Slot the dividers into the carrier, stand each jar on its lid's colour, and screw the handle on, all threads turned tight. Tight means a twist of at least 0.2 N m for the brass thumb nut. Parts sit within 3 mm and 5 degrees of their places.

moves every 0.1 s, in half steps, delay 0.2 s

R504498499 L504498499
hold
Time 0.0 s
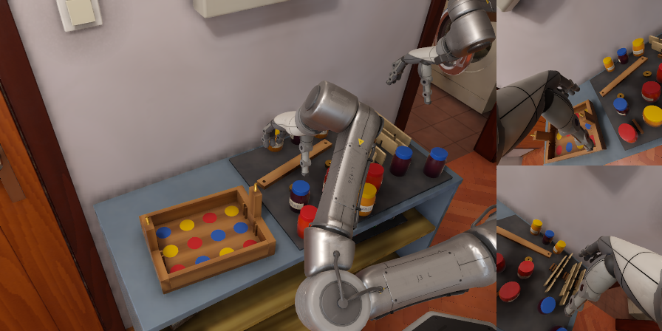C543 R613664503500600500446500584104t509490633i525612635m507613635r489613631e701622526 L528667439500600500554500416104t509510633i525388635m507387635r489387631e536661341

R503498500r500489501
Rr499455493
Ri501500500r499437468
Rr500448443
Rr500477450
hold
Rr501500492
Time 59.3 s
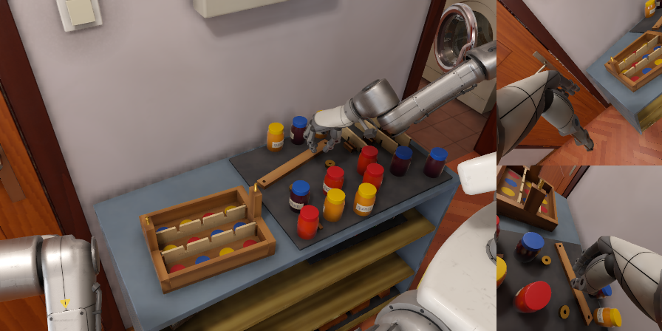C543 R555701486498598517402495520015t516535635i525566636m507566636r489544571e662617476 L421671355500600500534500406104t509510633i525388635m507387635r489387631e465667267

R540510542496478499500e499476491
R538510541498480499500e491480495
R539512540496482499500e502506501
R538512537496480499500e516536508
R538512535494478498500e521550512
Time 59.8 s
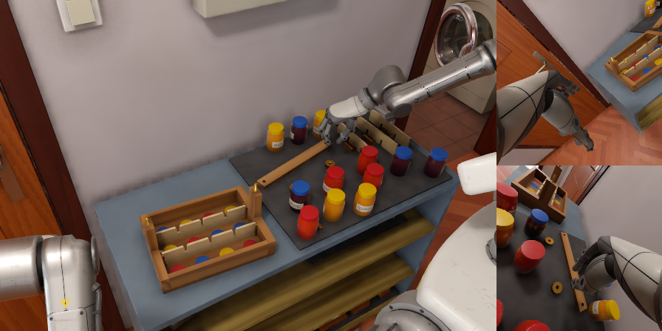C543 R568706502494599511400494497015t516535635i525566636m507566636r489544571e668613473 L421671355500600500534500406104t509510633i525388635m507387635r489387631e465667267

R548516545494476498500e514554514
R561520560492468497500e500554517
R567524567491464497500
R567526569491464497500
R557528559492468497500
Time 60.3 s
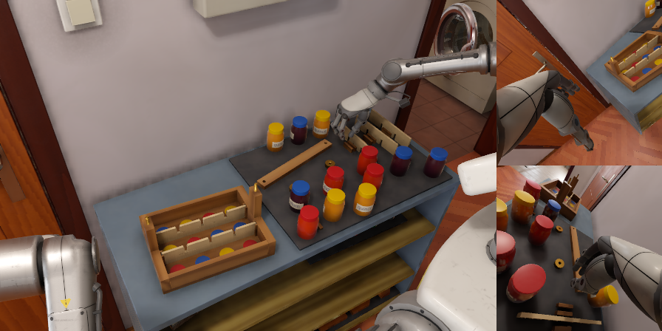C543 R581711515493600504404494473015t516535635i525566636m507566636r489544571e673626475 L421671355500600500534500406104t509510633i525388635m507387635r489387631e465667267

R543526545497476497500
R527518527499486497500
R512506509499494497500
hold
hold
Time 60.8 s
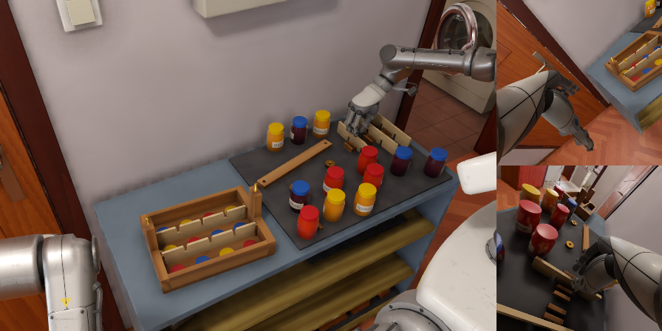C543 R593717527494600497412494454015t516535635i525566636m507566636r489544571e667637480 L421671356500600500534500406104t509510633i525388635m507387635r489387631e465667267

hold
hold
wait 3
R500504500
R500512500e488504504
R500526500
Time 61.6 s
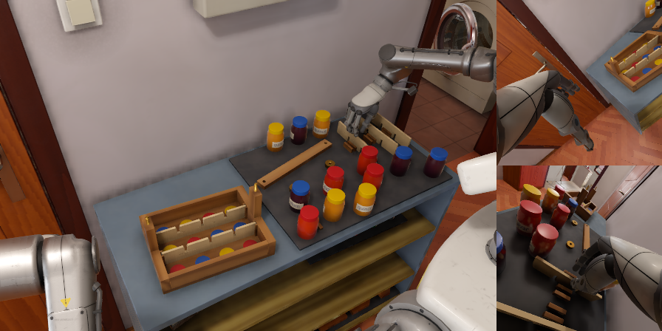C543 R593717527495600497412494453015t516535635i525566636m507566636r489544571e666637480 L421671355500600500534500406104t509510633i525388635m507387635r489387631e465667267

R502536501
R503530499e497526503
R503516499e499520502
Re499514502
hold
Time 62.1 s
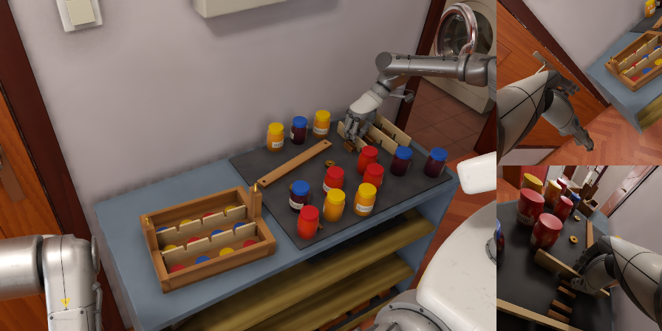C543 R593724527495600497412494453015t516535635i525566636m507566636r489544571e665640481 L421671356500600500534500406104t509510633i525388635m507387635r489387631e465667267

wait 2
Rt501505500i500495500m500496500
R500498500t501506500i500493500m500495500
Rt501506500i500493500m500494500
Rt501506500i500493500m500494500
Rt500501499i500497499m500494499
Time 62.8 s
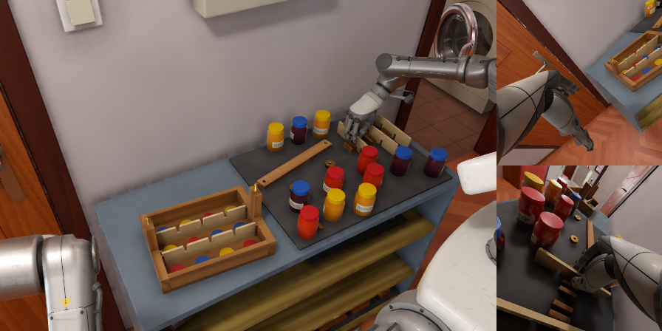C543 R593725527495600497412494453008t517539635i525562636m507563636r489544571e665642481 L421671356500600500534500406104t509510633i525388635m507387635r489387631e465667267

Rt501506498i499495498m500497498
Rt502516494i498491496m500494496r500500498
R503494499t503527489i498491495m499493495r500500497
R503478499t504529488i498491495m499492496r500500497
R501458498t503529488i497489494m499490495r500500497
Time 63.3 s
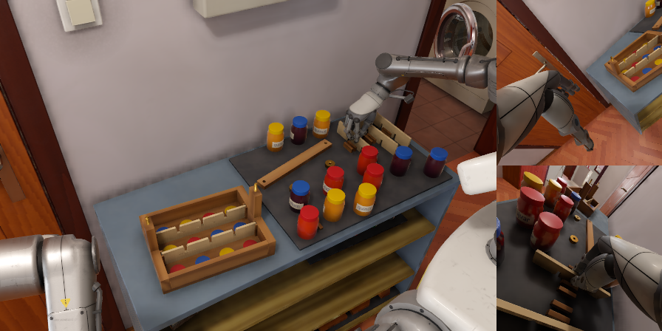C543 R592724527495600497412494453002t516538635i525556636m507558635r489544571e665642481 L421671355500600500534500406104t509510633i525388635m507387635r489387631e465667267

R501432498t503526490i497486494r500500497
R499410497t503525490r500500497e505462491
R493398491t503525490r500501497e503456491
R479398482t503525490m499488494r500501497e502458490
R458414464t503525489r500501497e496466494
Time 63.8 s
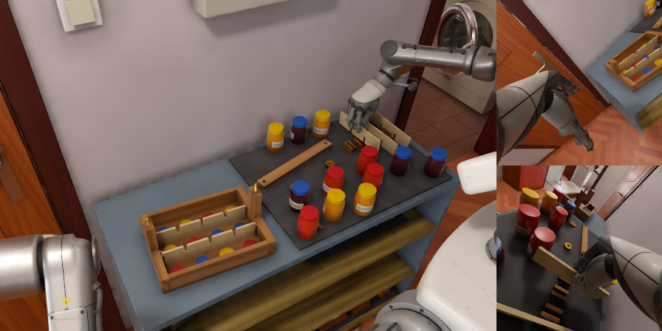C543 R592714527495600497412494453000t517542634i527559636m506559635r489544566e668636480 L421671356500600500534500406104t509510633i525388635m507387635r489387631e465667267

R438436448t503525489i495486494r500501497e489470496
R424458439500502500500t503525489e478474501
R418470434t503525490r500501499
R417478430t503525490i497485494
R417482430t503525490m500489495
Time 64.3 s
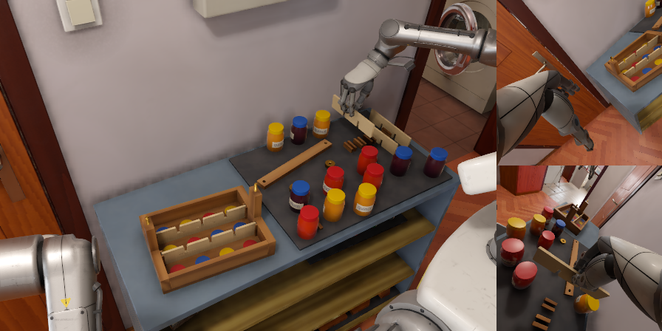C543 R582692519495600498412495453000t517542634i526558636m506559635r489545561e667626478 L421671355500600500534500406104t509510633i525388635m507387635r489387631e465667267

R416486431t503525490e455484507
R416488431t503525490e449480507
R416486431499502502500t503525489e445480506
R417486430t503525489
R417486430t503525489
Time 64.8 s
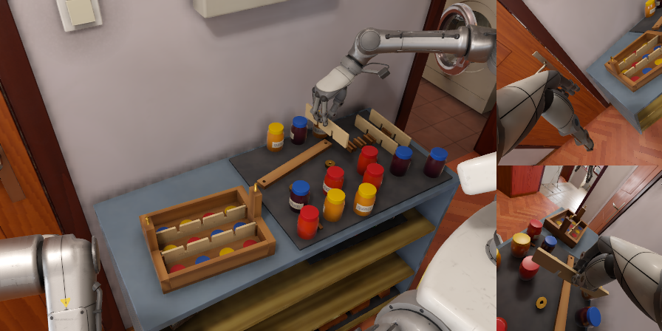C543 R556687499496600498411495454001t517542634i527558636m507559636r489546561e657621479 L421671355500600500534500406104t509510633i525388635m507387635r489387631e465667267

R417488430t503525490m499488494
R418486432t503525490e427478497
R418486432500502500500t503525490
R416484431t503525490
R416486431t503525489e417482487
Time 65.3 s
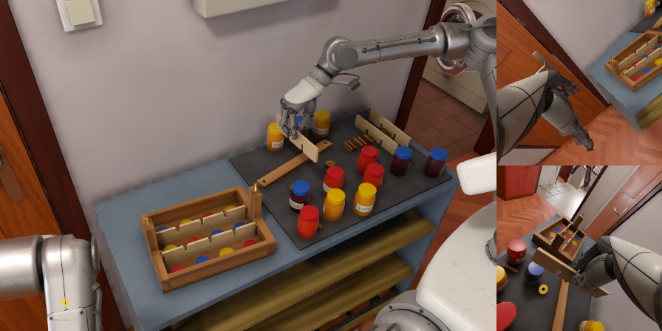C543 R533684480496600497411495455001t517542634i527558636m507559636r489546561e640616479 L421671355500600500534500406104t509510633i525388635m507387635r489387631e465667267

R418486432t503526489e418480481
R418486432501502503500t503526489e415480476
R418488432t503525490e416486474
R418486432t504525490e413486469
R418486432t504525490e413490464
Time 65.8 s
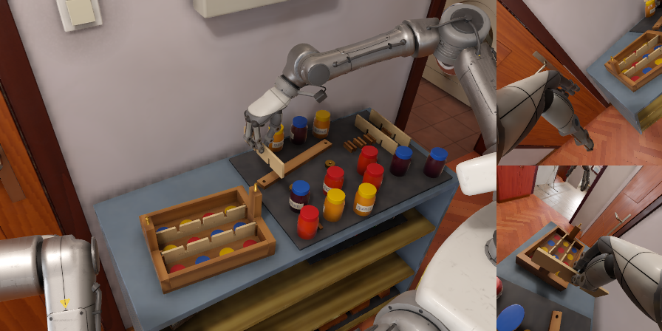C543 R510680462497600498410496456000t517542634i527558636m508559636r489546561e618610475 L421671355500600500534500406104t509510633i525388635m507387635r489387631e465667267

R418484432499502502500t504526489e412494460
R418486432t504526489e414498456
R418488432t504526490i495485494e413502452
R418492432t504525490e415510448
R419500435e415518446
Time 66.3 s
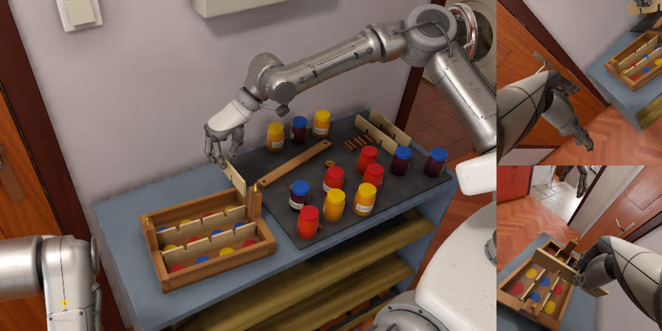C543 R486677443496600497410496457001t517542634i527558636m508559636r489546561e595606464 L421671355500600500534500406104t509510633i525388635m507387635r489387631e465667267

R422516438501502503500
R429538443
R453568460
R477592481e459550483
R495604496e470550494
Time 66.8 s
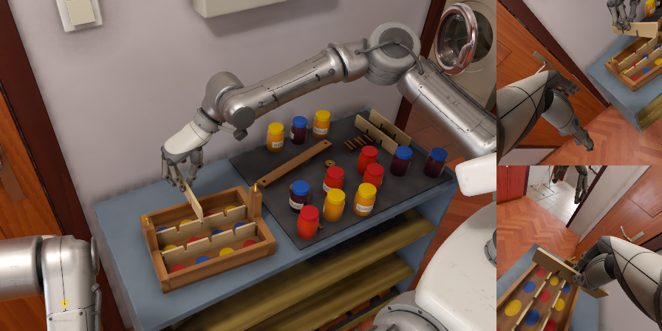C543 R464680426496600498410496458001t517542635i526558636m508559635r489546561e573611450 L421671355500600500534500406104t509510633i525388635m507387635r489387631e465667267

R503600503e477550498
R506584502e481548500
R504560499e484538498
R503530499
R503506499
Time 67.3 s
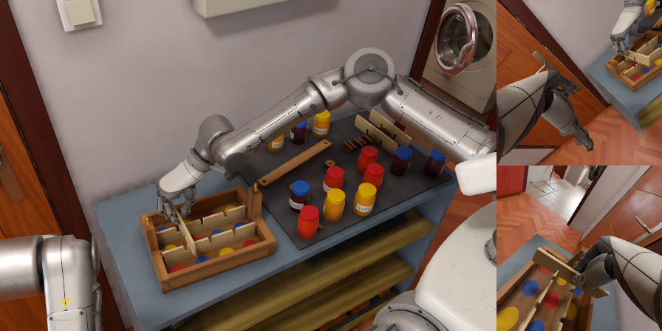C543 R461704423496600498409495458001t517542635i526558636m508559635r489546561e566623448 L421671355500600500534500406104t509510633i525388635m507387635r489387631e465667267

hold
R504498499
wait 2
R504496499
R506496500
hold
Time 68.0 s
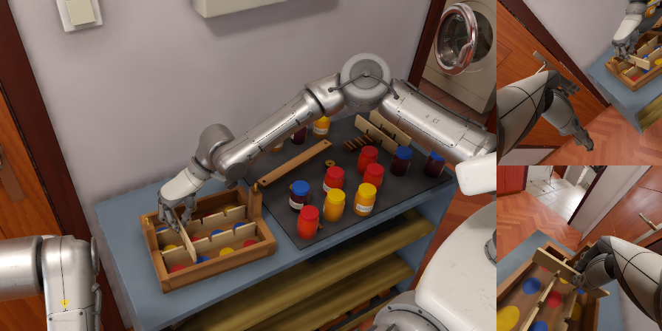C543 R461710423496600498410495458001t517542635i526558636m508559635r489546561e565625448 L421671355500600500534500406104t509510633i525388635m507387635r489387631e465667267

hold
hold
R503500499501502503500
R500506500503508503500
R500506500505510504500
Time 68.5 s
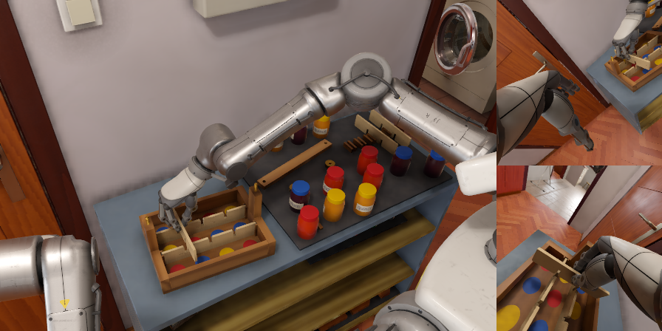C543 R461710423495600498409495458001t517542635i526558636m508559635r489546561e565624448 L421671355500600500534500406104t509510633i525388635m507387635r489387631e465667267

R502506501505508504500
R504508501
R504510499
R503510499
R503510499
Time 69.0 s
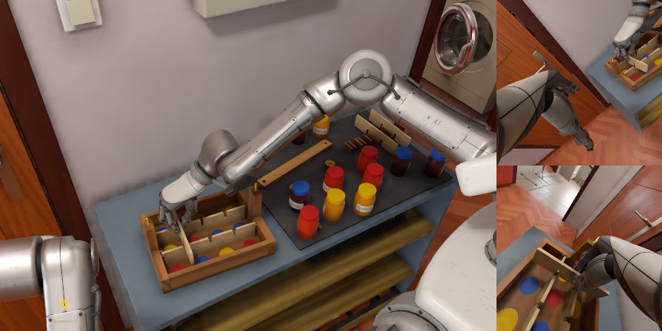C543 R461713424493600501407494463001t517542635i526558636m508559635r489546561e563618442 L421671355500600500534500406104t509510633i525388635m507387635r489387631e465667267

R504510499
R504510499
R504512499
R504514499
R504514499
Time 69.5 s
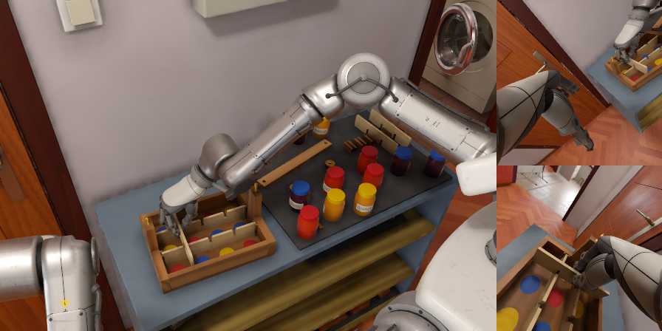C543 R460715424493600501407494463000t517542635i526558636m508559635r489546561e562620441 L421671355500600500534500406104t509510633i525388635m507387635r489387631e465667267

R504512499
R504512499
R503512499
R503514499
R503512499
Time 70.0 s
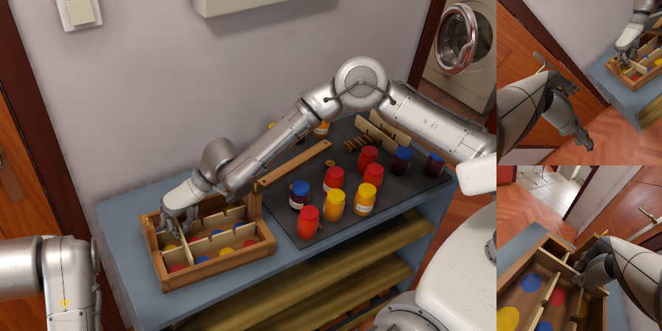C543 R460718424493600501407494463000t517542635i526558636m508559635r489546561e561621441 L421671355500600500534500406104t509510633i525388635m507387635r489387631e465667267

R504510499
R504510499
R504512499
R504512499
R503510499
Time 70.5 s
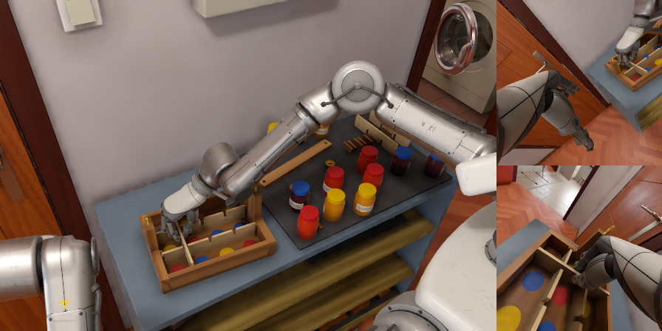C543 R461721424493600501407494463000t517542635i526558636m507559635r489546561e560623440 L421671355500600500534500406104t509510633i525388635m507387635r489387631e465667267

R503508499
hold
hold
Rt499492500i500505501m500505500
Rt499495499i499505501
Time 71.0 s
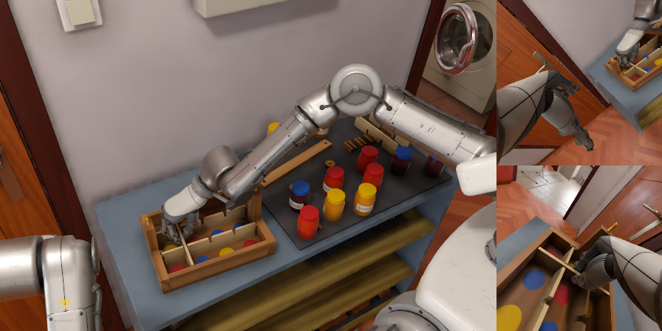C543 R461724424493600501407494463000t517542635i526558636m507559635r489546561e559624440 L421671355500600500534500406104t509510633i525388635m507387635r489387631e465667267

Rt500496498m500505500
Rt499493499i500505501m500506500
Rt499496500i500505500m500504500
Rt500498501i500505500m499502500
Ri500505500
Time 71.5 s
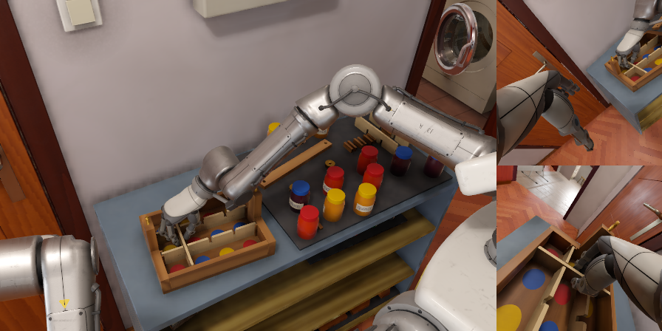C543 R460724424493600501407494463015t516534633i525565638m507566635r489546561e559625440 L420671355500600500534500406104t509510633i525388635m507387635r489387631e465667267

Rt500501501
hold
Ri500500499
hold
Ri500499499
R504494499t500501500i501497499r500498507
R505472498
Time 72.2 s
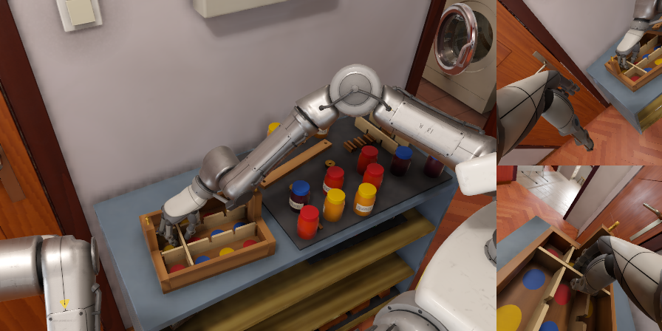C543 R460724424493600501407494463018t516534635i525569637m506567635r489546561e559625440 L421671355500600500534500406104t509510633i525388635m507387635r489387631e465667267

R504444495r500499506
R506416496r500499505e524470517
R506398500e530466522
R516394508e539464529
R531400520498498499500e547462536
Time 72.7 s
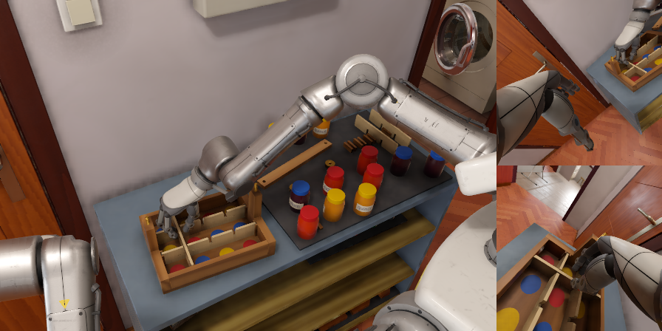C543 R460716423493600501407494463016t516535635i526567636m506567635r489544568e562619441 L420671355500600500534500406104t509510633i525388635m507387635r489387631e465667267

R558428540
R580458556498496499500
R591486565
R592500569499496497500e576500561
R593510567e577508558
